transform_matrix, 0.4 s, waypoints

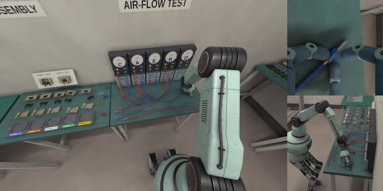R 524 -315 13, 28 -55 -79, -60 -74 30, 20, tips 0 -19 131, 15 9 131, -14 8 131. Base. Head -10 54. Camera 46 197 693, 58 -10 -81, -17 -98 0
matrix: 0.746 -0.605 0.279 0.524 -0.391 -0.737 -0.551 -0.315 0.539 0.302 -0.786 0.013; gripper: 0.020; thumb: 0.000 -0.019 0.131; index: 0.015 0.009 0.131; middle: -0.014 0.008 0.131
base: 0.000 0.000 0.000
head: -0.175 0.943

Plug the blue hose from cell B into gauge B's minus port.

matrix: 0.746 -0.605 0.278 0.524 -0.392 -0.737 -0.551 -0.315 0.538 0.302 -0.787 0.005; gripper: 0.013; thumb: 0.000 -0.014 0.133; index: 0.013 0.007 0.133; middle: -0.012 0.007 0.132
head: -0.177 0.940
